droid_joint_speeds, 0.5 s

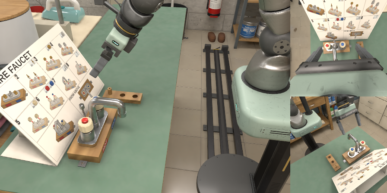R joints 3 19 41 108 -54 39 72, 560 239 275, 58 0 -82, -1 -100 0, 110. Torso joints 511. Camera 334 832 644, 14 -77 -62, -99 -17 -1

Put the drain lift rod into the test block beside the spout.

done
